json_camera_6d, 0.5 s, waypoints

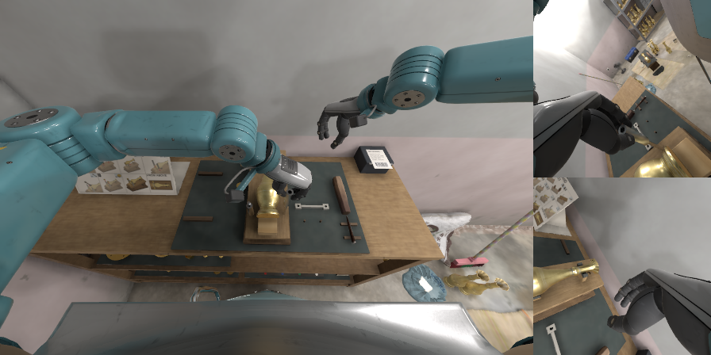R 172 -105 489, 0 61 79, -41 -72 56, 27, tips 15 26 125, 24 68 126, 6 68 125. L 57 39 443, 1 46 89, -100 -2 3, 9, tips 15 -33 124, 24 -57 125, 6 -56 125. Base. Head 0 52. Camera 643, 0 -61 -79
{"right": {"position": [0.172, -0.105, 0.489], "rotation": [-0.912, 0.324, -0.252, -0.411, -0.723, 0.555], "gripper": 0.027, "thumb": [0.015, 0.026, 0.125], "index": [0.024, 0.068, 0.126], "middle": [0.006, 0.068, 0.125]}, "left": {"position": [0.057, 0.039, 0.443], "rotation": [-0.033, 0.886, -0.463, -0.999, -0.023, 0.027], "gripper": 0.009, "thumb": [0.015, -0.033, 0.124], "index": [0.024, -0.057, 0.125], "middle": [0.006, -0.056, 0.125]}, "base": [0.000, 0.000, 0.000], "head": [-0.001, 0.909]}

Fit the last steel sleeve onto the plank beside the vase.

{"right": {"position": [0.172, -0.105, 0.488], "rotation": [-0.912, 0.324, -0.252, -0.411, -0.723, 0.555], "gripper": 0.027, "thumb": [0.015, 0.026, 0.125], "index": [0.024, 0.069, 0.126], "middle": [0.006, 0.068, 0.125]}, "left": {"position": [0.058, 0.042, 0.449], "rotation": [-0.033, 0.886, -0.463, -0.999, -0.022, 0.027], "gripper": 0.000, "thumb": [0.016, -0.041, 0.122], "index": [0.023, -0.051, 0.124], "middle": [0.006, -0.052, 0.124]}, "base": [0.000, 0.000, 0.000], "head": [-0.001, 0.909]}
